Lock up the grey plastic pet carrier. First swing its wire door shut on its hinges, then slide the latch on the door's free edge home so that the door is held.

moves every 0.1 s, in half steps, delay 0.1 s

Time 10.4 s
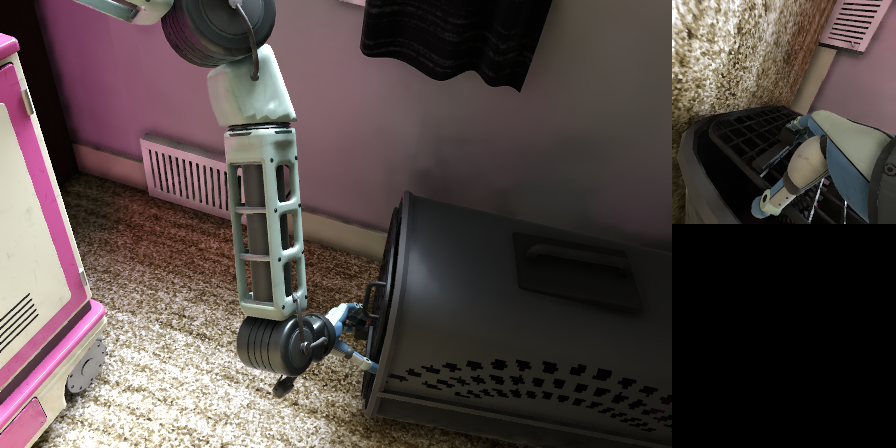C543 R536691385586550501482529594080t512488602i517594602m503591604r490592601l476588586e476573414

R499500487489494501500t500510501m500495500r500494500l501493503e506488499
R499500487489492501500i501499500m500501500r500495500
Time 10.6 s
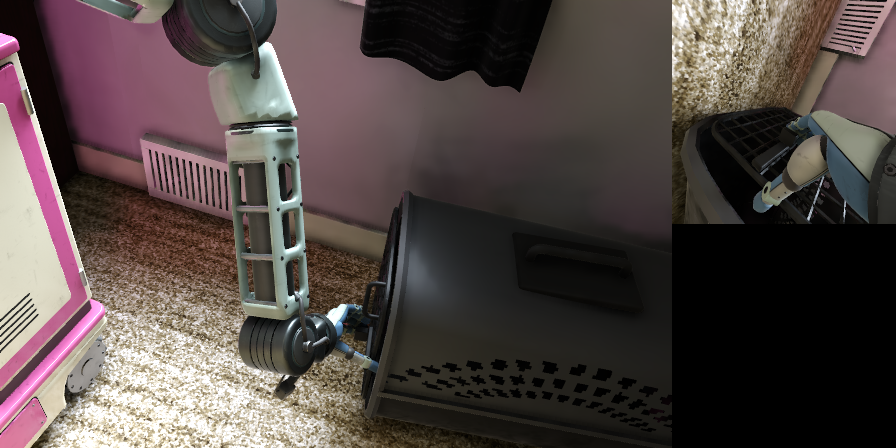C543 R536690384586551502479532592080t513494604i517595602m503585605r490584602l476585587e476572414

R501500488487490503500t500501500r500495500l500493503
R499502487487488503500t500503500i502499500r500491500l500495502e504490501
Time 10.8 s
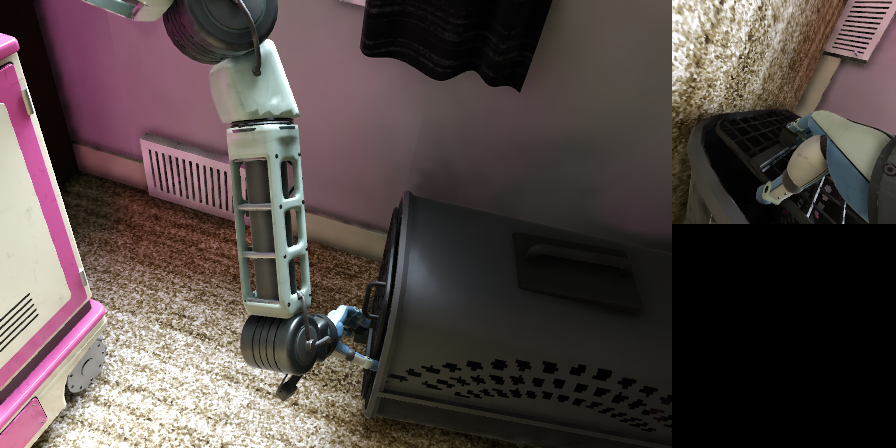C543 R535690383586551502477535591077t513500605i516595602m503584605r490581602l477580589e476572414

R499502487485486502500t500508500i502497501m501500500r500499500l500494502e504488499
R499502485484486504500t500507501i502491504m500497500r500506500l500505498
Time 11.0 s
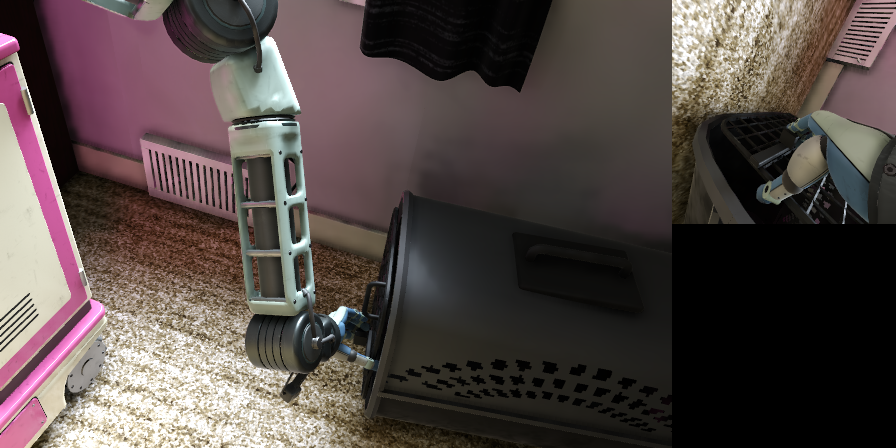C543 R536690382585552504472539588077t513500605i515595602m503586605r490576602l477577591e476571414

R500500492489490503500
hold
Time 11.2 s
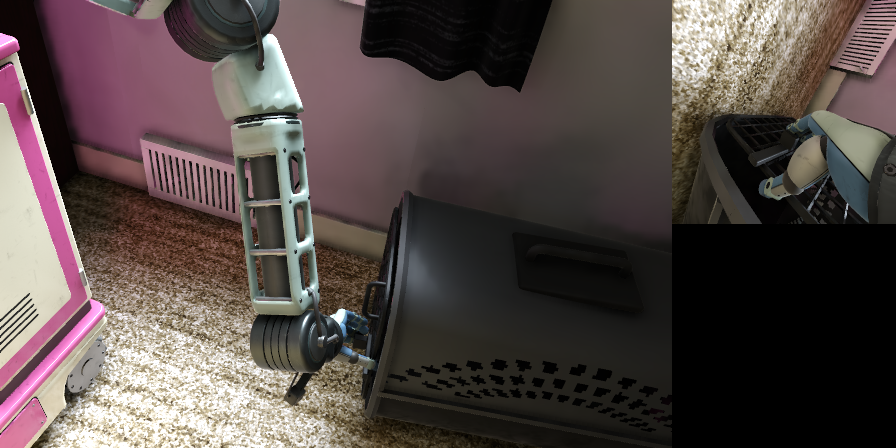C543 R535690381584554505467543584070t513506605i515592603m504585605r490578602l477576591e477571415

Rt500501500
hold
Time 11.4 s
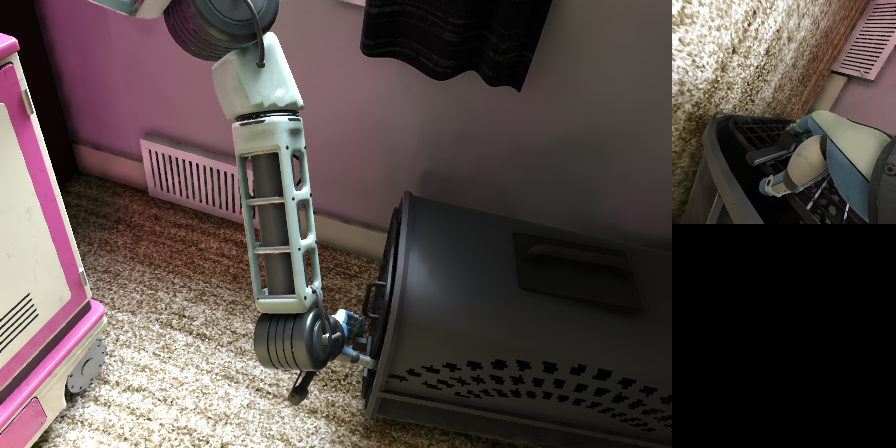C543 R535690381584555506465545583067t513507606i515590604m503583605r490582602l477582589e476571415

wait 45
Ri502495502
hold
hold
hold
hold
R503502497
R505502495
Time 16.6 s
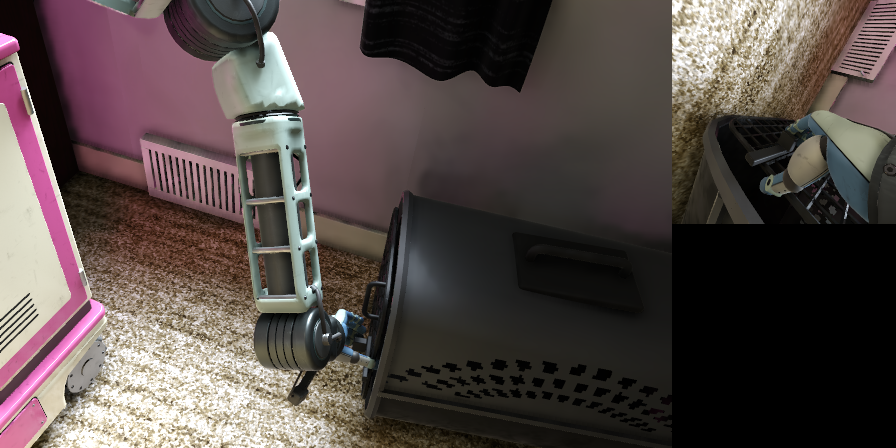C543 R535690381584555506465545583066t513507605i515590604m503583605r490582602l477582589e476571415

hold
hold
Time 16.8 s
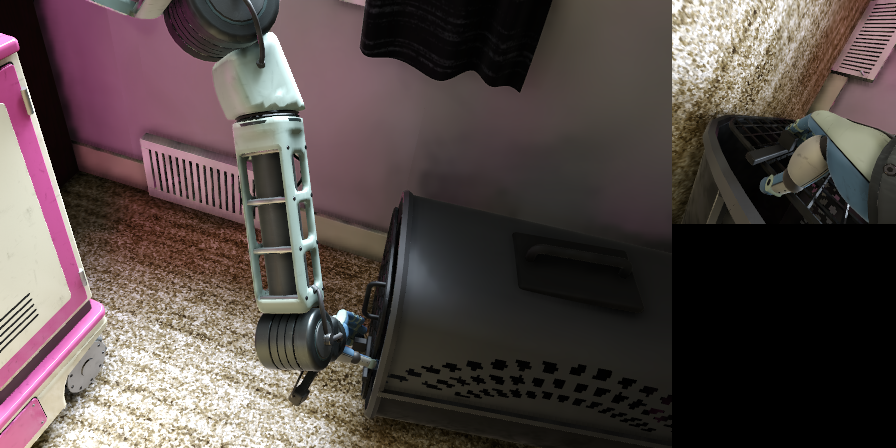C543 R536690380583555506465544582067t513507605i515591603m503583605r490582602l477582589e476571415

hold
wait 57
R501502494e506492493
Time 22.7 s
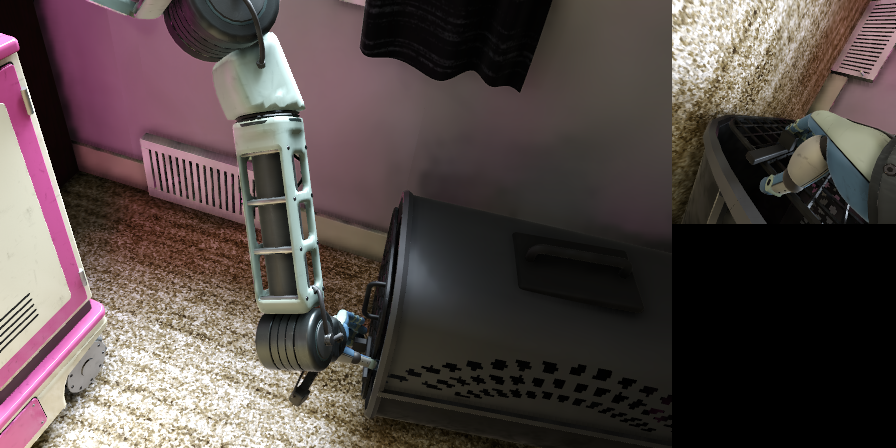C543 R536690380583555506465544582067t513507605i515591603m503583605r490582602l477582589e476571415

R502502492e508488485
R501502488
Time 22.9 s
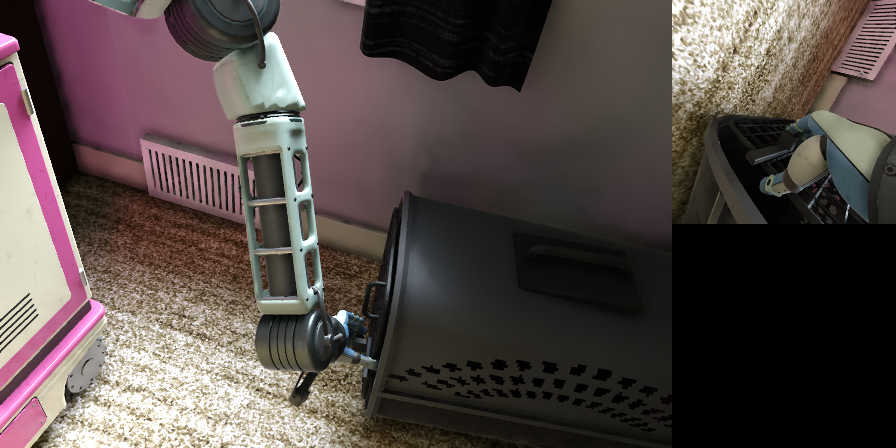C543 R536690380583555506465544582067t513507605i515591603m503583605r490582602l477582589e477570414

R501502488
R501502488
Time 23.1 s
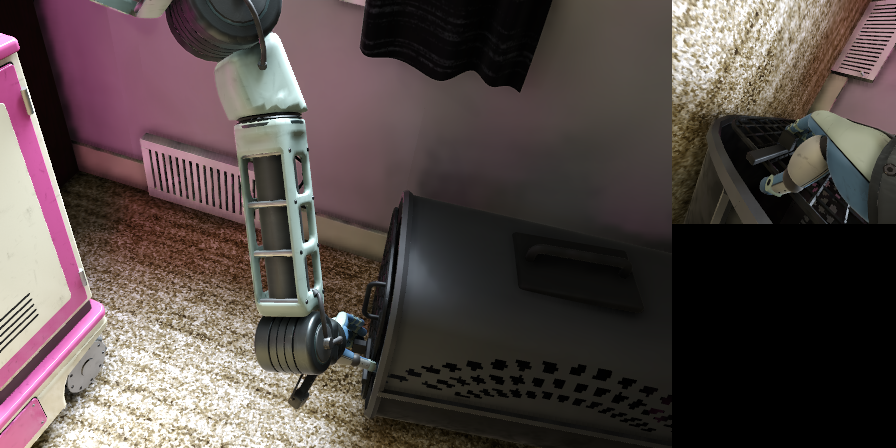C543 R536690379583555506465544583067t513507605i515591603m503583605r490582602l477582589e477570413

R501502488
R501502488
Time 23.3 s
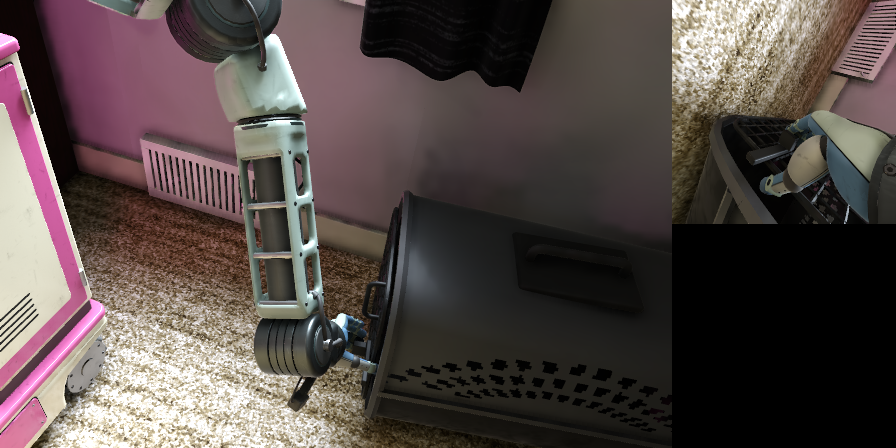C543 R535690378583555506465544583067t513507605i515591603m503583605r490582602l477582589e478570412

R501502488
hold
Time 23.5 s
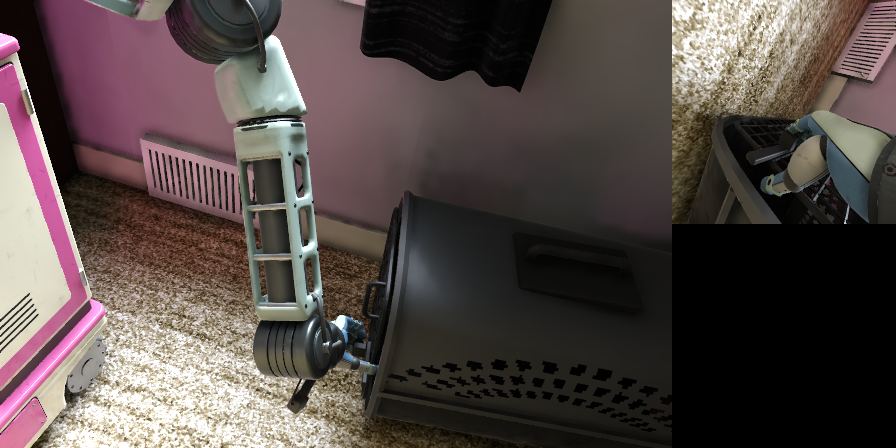C543 R535690378583555506465544583066t512508605i515591603m503583605r490582602l477582589e478570412

hold
hold
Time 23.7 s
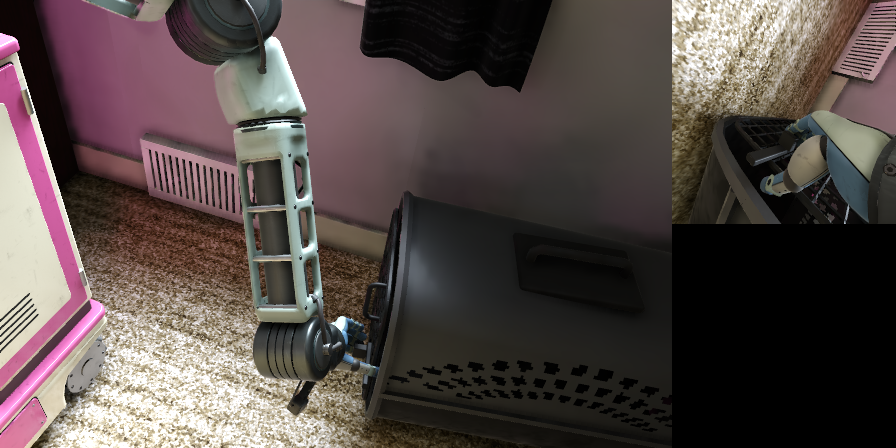C543 R535690377583555506465544583066t512508605i515591603m503583605r490582602l477582589e478570411

R502502499t500498500
R502502500t500492500i502495502m500502500r500502500l500502499
R500502502t500487499m500503500r500504500l500503498
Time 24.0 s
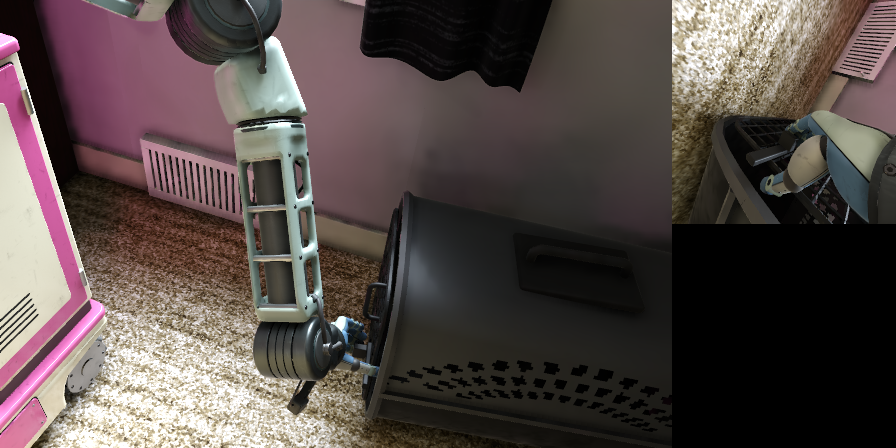C543 R536690377583555506465544583066t512507605i515590604m503583605r490582602l477582589e478570411

R497500503t500486499r500504500l500503498
R489500503t501485498i502497501l500502499
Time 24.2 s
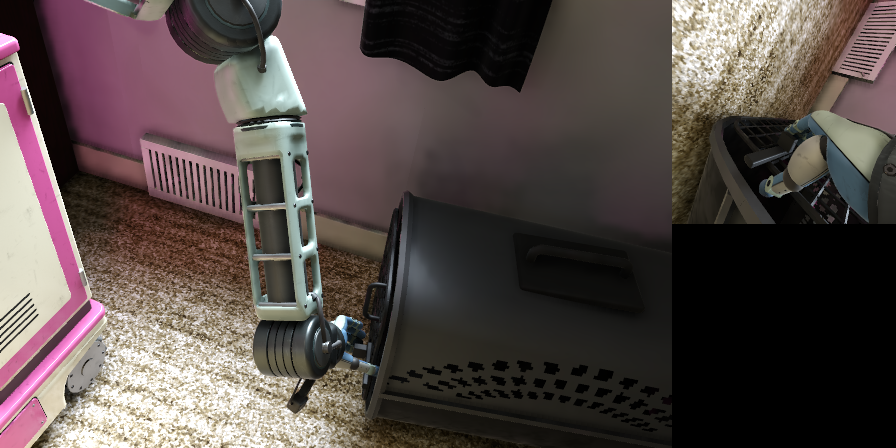C543 R535690378583555506465544582069t512504606i516588605m503585605r490585602l477584588e478570412

R475500502t501485497i502498501
R455498505t501489497i501500500
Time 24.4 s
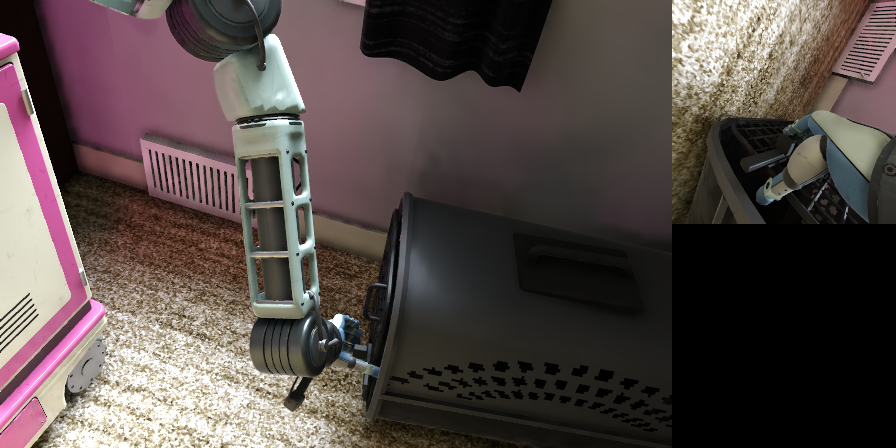C543 R534690378584555505465545582078t512495605i517585605m503586605r490586602l477586587e477570413

R437496511t500499500
R431494514t500503501
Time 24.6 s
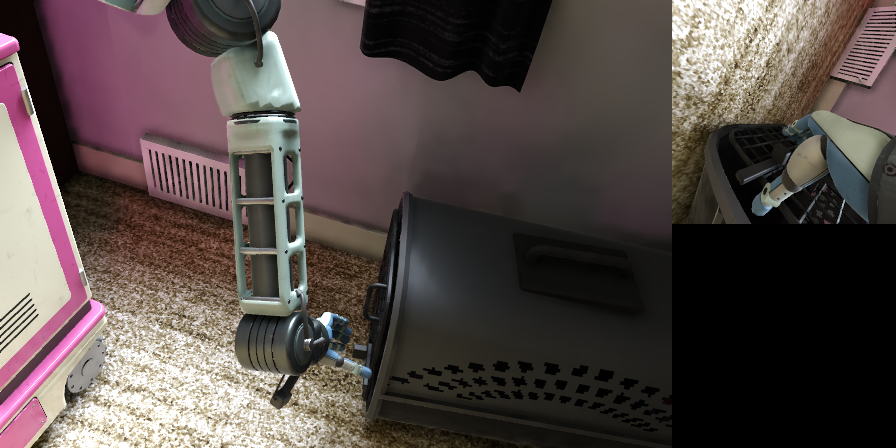C543 R528690379584555505465545582080t513489603i518585606m503586605r490586602l477586587e477569414

R435492515
R449492514
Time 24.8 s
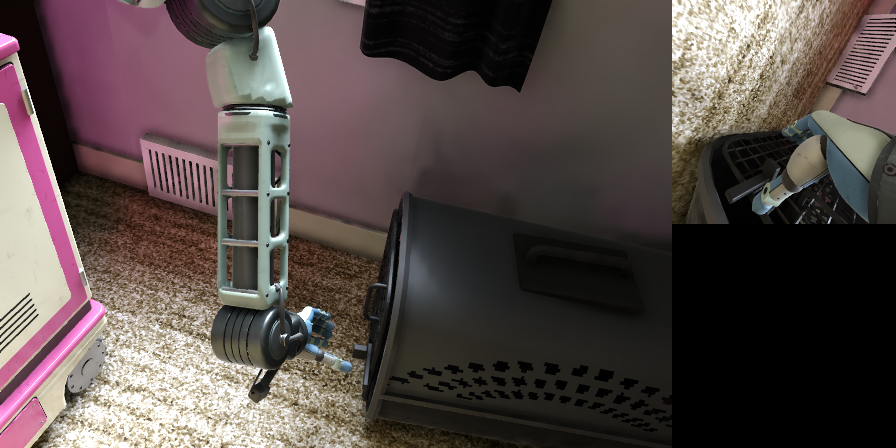C543 R521689381584554505466545582080t513491604i518584606m503586605r490586602l477586587e477568418

R467492510
R484496504
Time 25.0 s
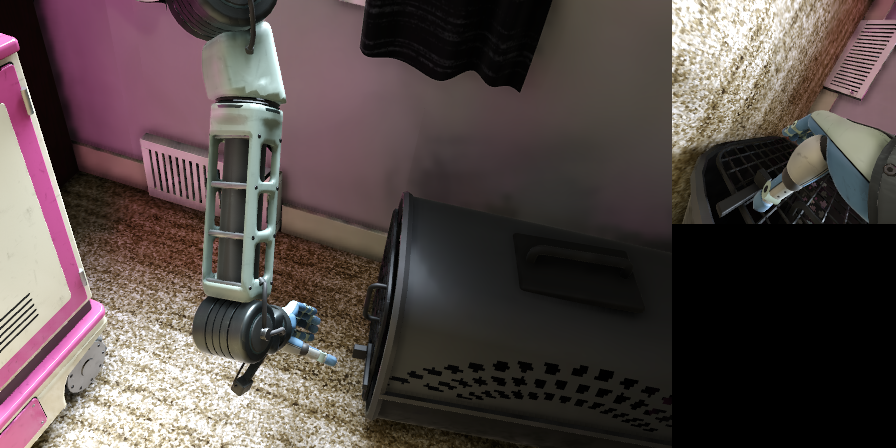C543 R516688382584555505466545582080t513492604i518584606m503586605r490586602l477586587e476567421

hold
R500500500
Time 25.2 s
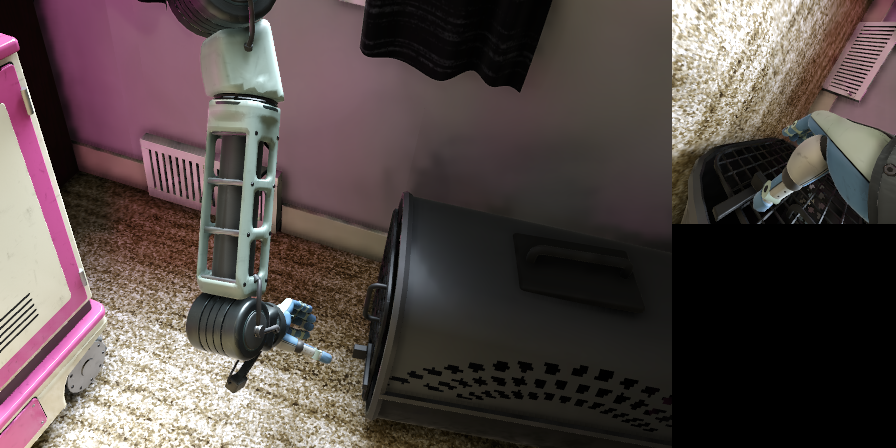C543 R514688382584555505465545582080t513492604i518584606m503586605r490586602l477586587e476567422

hold
hold
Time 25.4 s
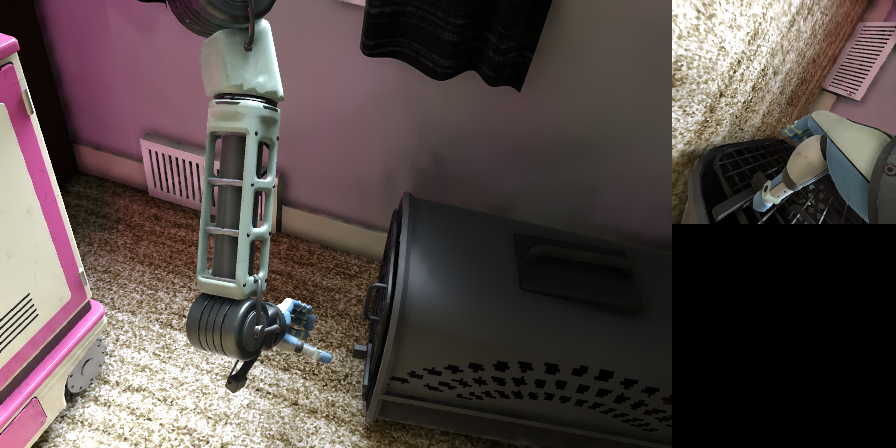C543 R515688382584555505465545582080t513492604i518584606m503586605r490586602l477586587e476567422

hold
hold
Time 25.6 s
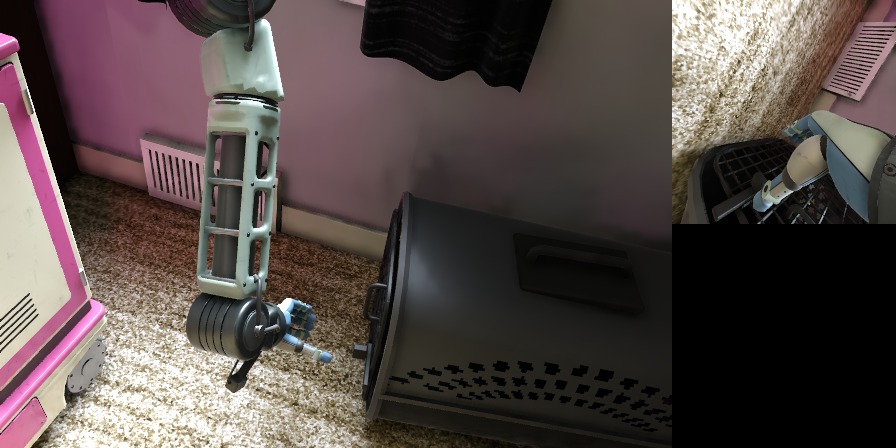C543 R515688383584555505465545582080t513492604i518584606m503586605r490586602l477586587e476567422

hold
hold
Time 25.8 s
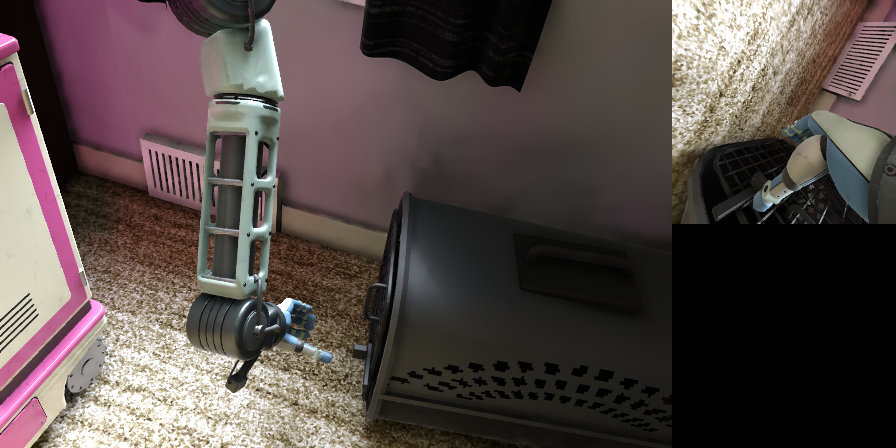C543 R515688383584555505465545582080t513492604i518584606m503586605r490586602l477586587e476567422

hold
hold
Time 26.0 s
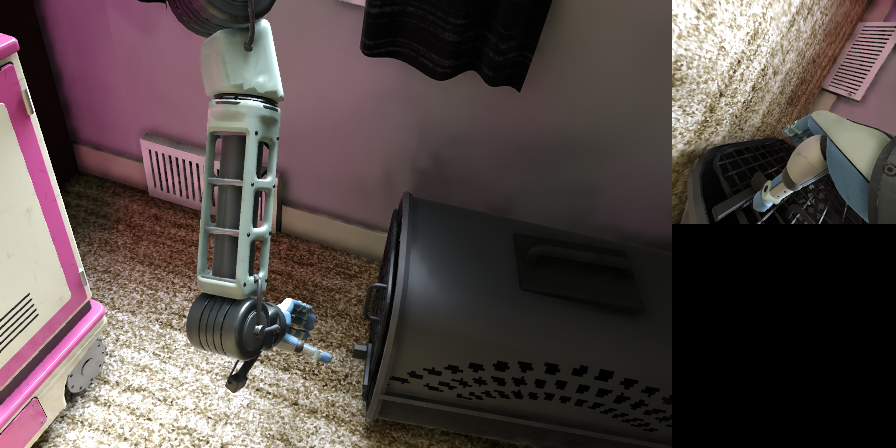C543 R515688383584555505465545582080t513492604i518584606m503586605r490586602l477586587e476567422

done
